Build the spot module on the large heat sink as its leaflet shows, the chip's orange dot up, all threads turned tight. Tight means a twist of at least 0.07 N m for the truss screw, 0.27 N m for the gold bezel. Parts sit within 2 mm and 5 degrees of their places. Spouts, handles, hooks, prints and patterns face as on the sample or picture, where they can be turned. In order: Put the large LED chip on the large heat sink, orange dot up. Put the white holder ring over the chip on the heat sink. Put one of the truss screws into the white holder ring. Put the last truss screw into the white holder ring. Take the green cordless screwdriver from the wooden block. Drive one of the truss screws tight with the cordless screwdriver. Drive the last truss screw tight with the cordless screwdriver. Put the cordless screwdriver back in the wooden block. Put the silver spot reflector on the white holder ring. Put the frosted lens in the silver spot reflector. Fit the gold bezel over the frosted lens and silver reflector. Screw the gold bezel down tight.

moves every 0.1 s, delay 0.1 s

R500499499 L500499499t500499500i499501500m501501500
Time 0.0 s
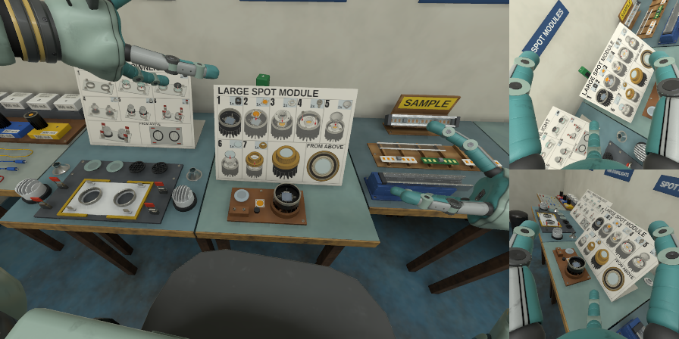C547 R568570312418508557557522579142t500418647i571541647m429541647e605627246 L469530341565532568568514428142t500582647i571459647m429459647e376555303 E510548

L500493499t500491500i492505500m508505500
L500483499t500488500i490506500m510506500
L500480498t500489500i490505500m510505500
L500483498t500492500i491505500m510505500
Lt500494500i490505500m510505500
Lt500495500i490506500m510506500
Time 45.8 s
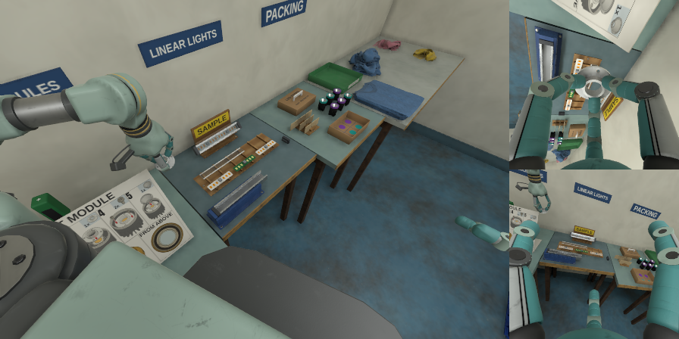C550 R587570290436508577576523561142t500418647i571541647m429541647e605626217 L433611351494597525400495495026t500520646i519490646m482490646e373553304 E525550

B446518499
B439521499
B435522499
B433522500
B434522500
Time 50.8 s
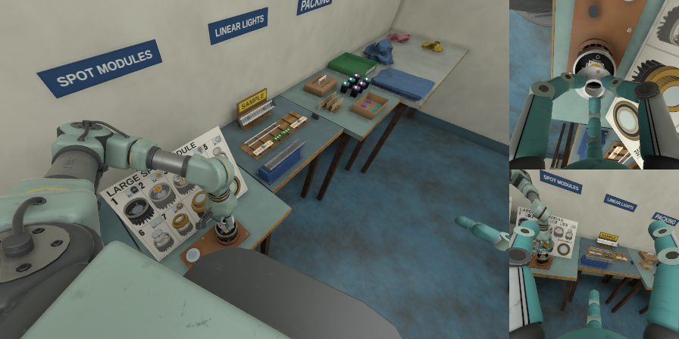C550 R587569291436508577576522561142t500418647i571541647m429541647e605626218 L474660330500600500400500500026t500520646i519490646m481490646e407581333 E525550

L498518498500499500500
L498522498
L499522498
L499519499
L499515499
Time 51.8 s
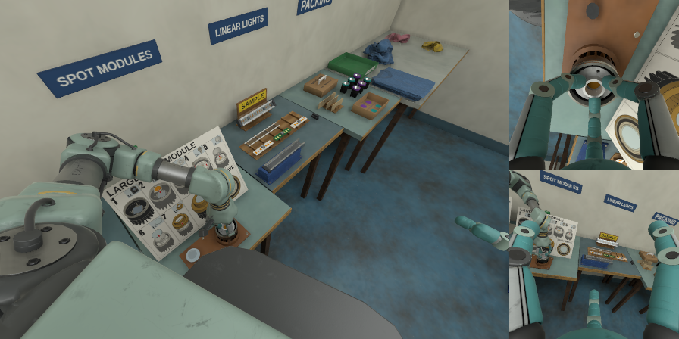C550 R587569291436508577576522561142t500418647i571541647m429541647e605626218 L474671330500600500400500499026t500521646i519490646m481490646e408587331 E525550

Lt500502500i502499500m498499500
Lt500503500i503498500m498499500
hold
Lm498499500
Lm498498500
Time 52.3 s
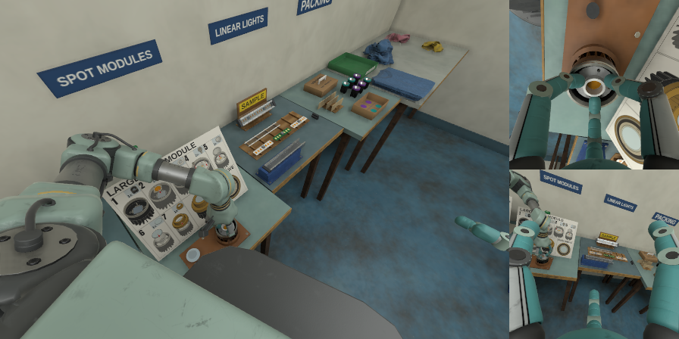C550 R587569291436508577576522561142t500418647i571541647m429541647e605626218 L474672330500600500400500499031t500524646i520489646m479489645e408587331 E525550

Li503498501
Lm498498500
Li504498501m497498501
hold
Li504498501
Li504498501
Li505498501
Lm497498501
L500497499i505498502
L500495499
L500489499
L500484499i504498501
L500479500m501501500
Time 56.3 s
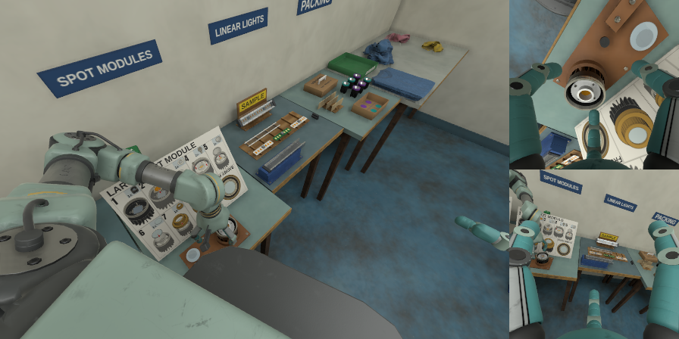C550 R587569291436508577576522561142t500418647i571541647m429541647e605626218 L469665321500600500411500454093t500560646i546474647m456475646e402584328 E525550

L489500479500473500500t500491500i490506492m510506490
L489500479500473500500t500491500i489506488m511507488
L489500479500473500500t500489497i489506490m510506492
L489501479500473500500t500488492i490506493m510506495
L489501480500473500500t500488489i491506497m509505498
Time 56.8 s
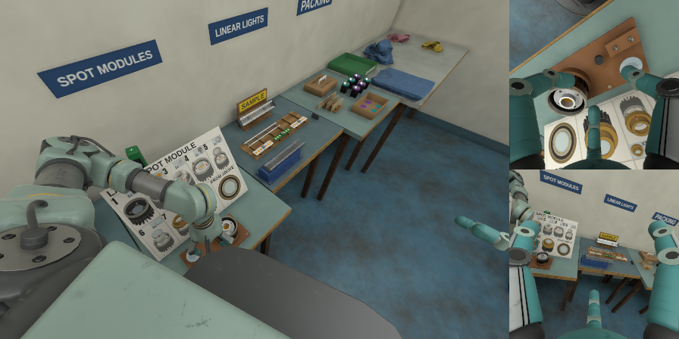C550 R587569291436508577576522561142t500418647i571541647m429541647e605626218 L465665313500600500432500427058t500546646i529483635m473485634e399585325 E525550

L489502480500473500500t500488489i491505499m505503499
L490502482500473500500t500490493i495503500m504502500
L491504485500473500500t500492497i495502500m504502501
L493507488500473500500t500494499i497502500
L495509491500473500500t500495500m502501500
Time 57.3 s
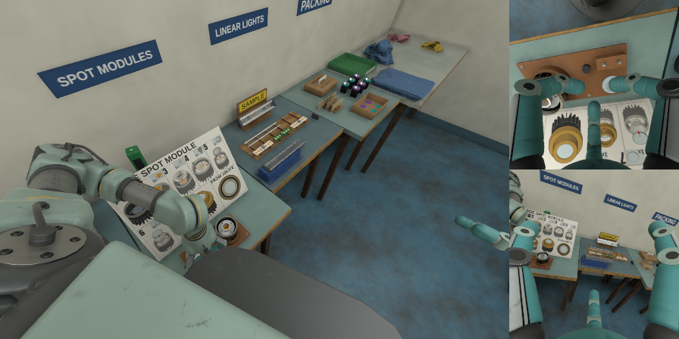C550 R587569291436508577576522561142t500418647i571541647m429541647e605626218 L461666306500600500461500408031t500528633i518489633m482489633e396587322 E525550

L497512492500473500500t500495500
L498512494500473500500t500498500i499501499m502501499
L498513494500473500500t500497499i496502498m504502498
L497513495500473500500t500499500i499500500m501501500
L497513495501474500500t500497499i497501499m503502499
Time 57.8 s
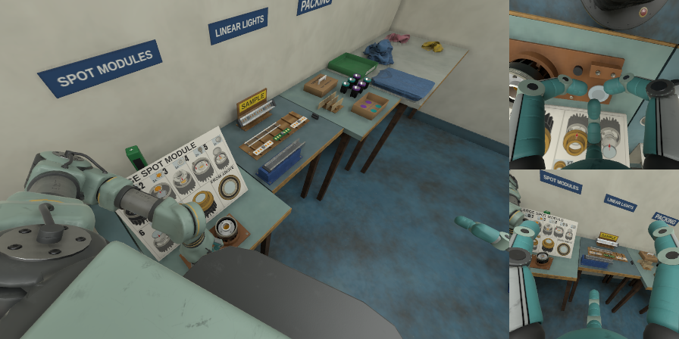C550 R587569291436508577576522561142t500418647i571541647m429541647e605626218 L460671304500600500495500400022t500522632i515491632m485491632e395590319 E525550

L497511495501477500500t500497500i502499501m498499501
L498509496501481500500
L499506497500487500500
hold
hold
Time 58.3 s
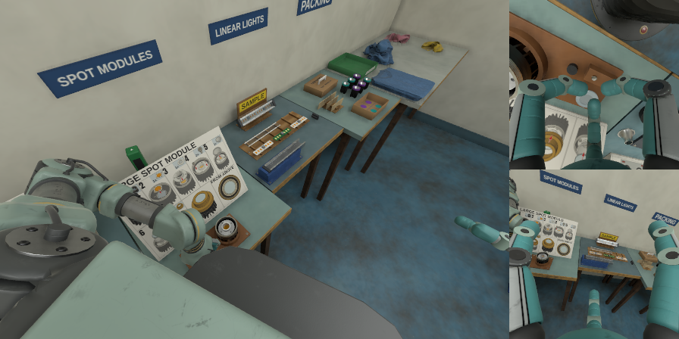C550 R587569291436508577576522561142t500418647i571541647m429541647e605626218 L459675302499600500524500403020t500518632i516491632m485491632e394593317 E525550

hold
Lt500498499i497502498m503502498
Lt500498500i498501500m501501500
Li497501499m503501499
Lt500497499i496502498m505502498
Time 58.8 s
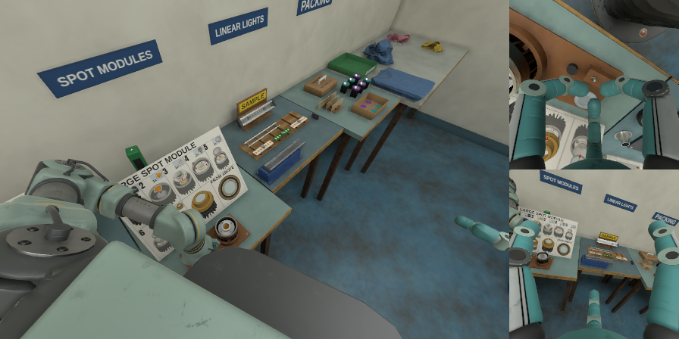C550 R587569291436508577576522561142t500418647i571541647m429541647e605626218 L459675302500600500527500404017t500517632i514492632m486492632e394593317 E525550

Lt500500501i500500501m500500501
hold
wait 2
L499505499
L499512499
L499519499
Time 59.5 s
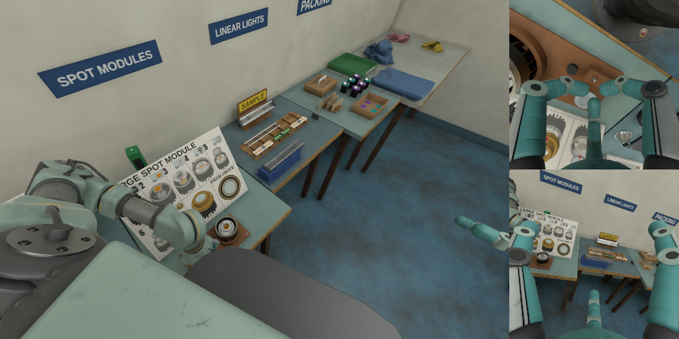C550 R587569291436508577576522561142t500418647i571541647m429541647e605626218 L459676302500600500527500404016t500516633i514492633m486492633e394593317 E525550

L499522499
L499519500
L499514499
hold
L500503499
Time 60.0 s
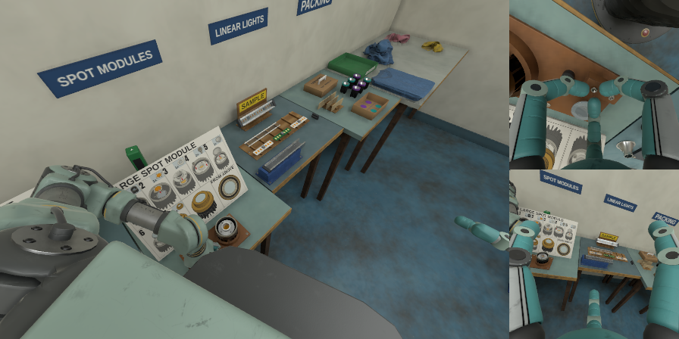C550 R587569291436508577576522561142t500418647i571541647m429541647e605626218 L458683302499600500527500404016t500516633i514492633m486492633e395597315 E525550

hold
Lt500496500i496502500m504502500
Lt500495500i496503500
Lt500495500i495503500m505503500
Lt500495500i495503500m505503500
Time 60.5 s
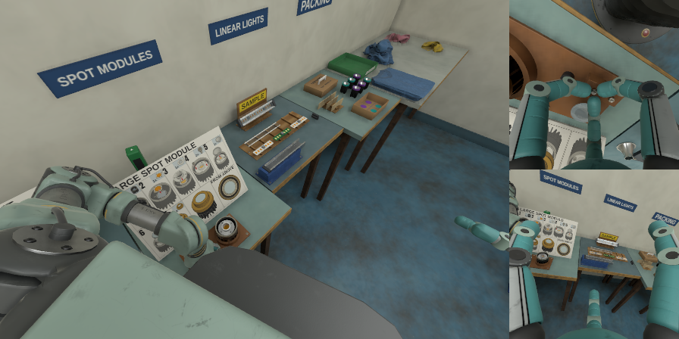C550 R587569291436508577576522561142t500418647i571541647m429541647e605626218 L459684302500600500527500404009t500512633i511494633m489494633e396597315 E525550

Lt500495500i495503500m505503500
Lt500500499i499500499m501501499
Lt500499498i497502497m503502497
Lt500497497i495503495m505503495
hold
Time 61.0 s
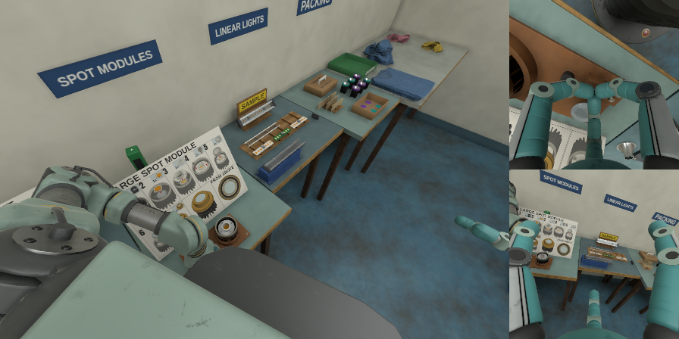C550 R587570291436508577576522561142t500418647i571541647m429541647e605626218 L459684303500600500527500404003t500510632i508495632m492496633e396597315 E525550

Li496502497m504502497
Lt500497498
hold
hold
L500498499
L500496499
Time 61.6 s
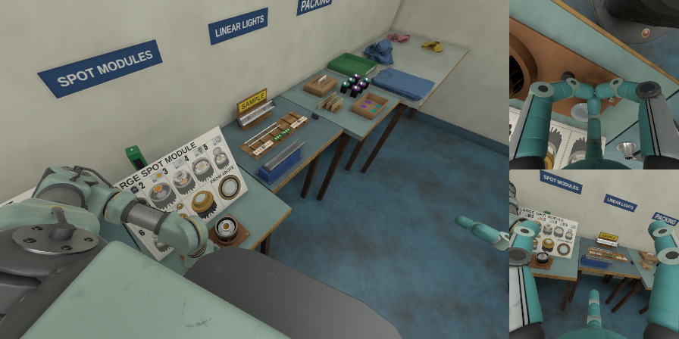C550 R587569291436508577576522561142t500418647i571541647m429541647e605626218 L459684302500600500527500404003t500510632i508495632m492495632e396597315 E525550

L500492499
L499489499
L498484501
L497480503
L494475508e492480507
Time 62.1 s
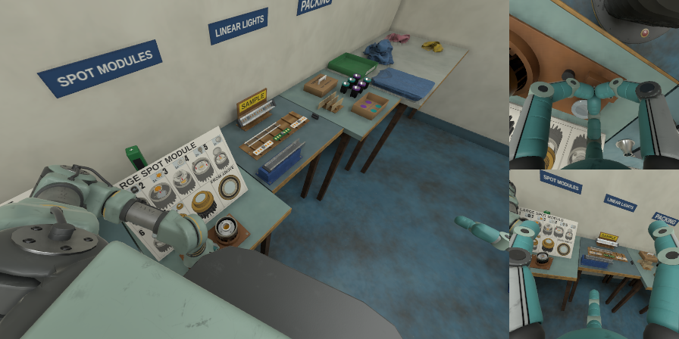C550 R587569291436508577576522561142t500418647i571541647m429541647e605626218 L459681302500600500527500404003t500510632i508495632m492495632e395596316 E525550

L492472511
L490473514
L490476514
L493483510
hold
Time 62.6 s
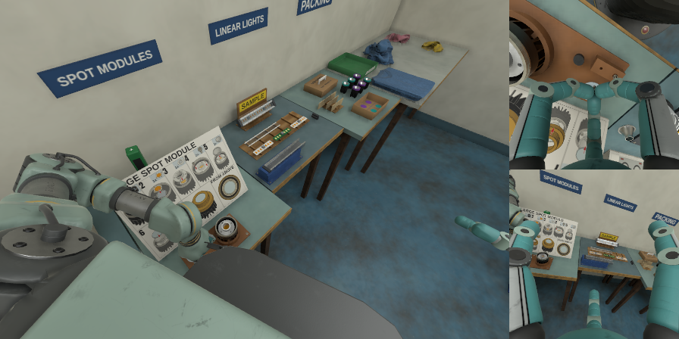C550 R587569291436508577576522561142t500418647i571541647m429541647e605626218 L456672306500600500526500404003t500510632i508495632m492495632e391588317 E525550

Li497503498
hold
hold
L505495507
L512492516
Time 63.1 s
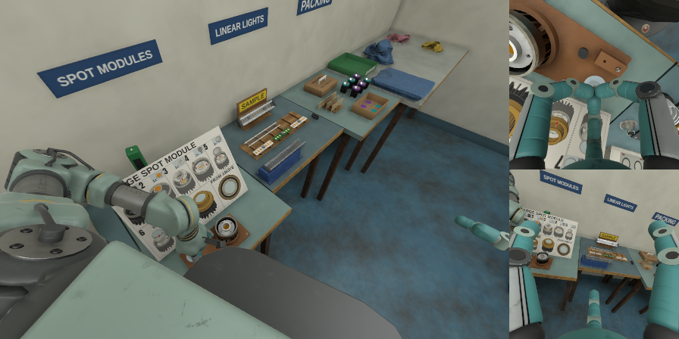C550 R587569291436508577576522561142t500418647i571541647m429541647e606626218 L455670308500600500527500404003t500510632i508496633m492495632e390586317 E525550

L522488528
L529487537
L534489540
L534494538
L528501530i497503497m503503498
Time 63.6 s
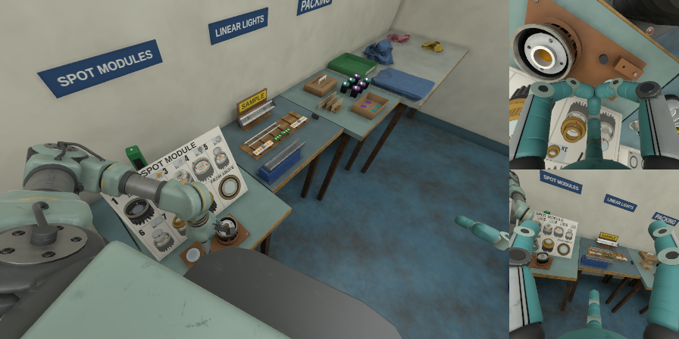C550 R587569291436508577576522561142t500418647i571541647m429541647e606626218 L462667318500600500527500404003t500510632i508496633m492495632e396586323 E525550

L520508521
L512512512
L506513506
L502510501
hold
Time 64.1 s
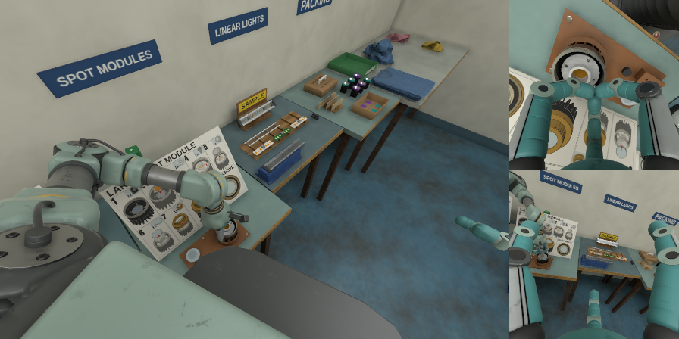C550 R587569291436508577576522561142t500418647i571541647m429541647e605626218 L470669326499600500527500404003t500510632i508496632m492496633e403589327 E525550

hold
hold
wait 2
L499500500
L499502500
L499504500
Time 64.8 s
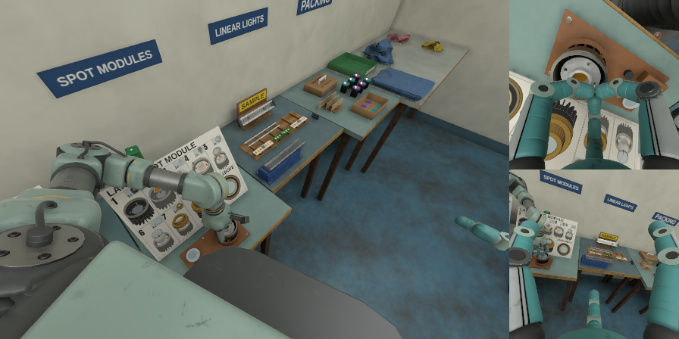C550 R587569291436508577576522561142t500418647i571541647m429541647e605626218 L470671326500600500526500404003t500510632i508496632m492496633e404590327 E525550

L499505499
L500504499500500499500
L500503499
hold
hold
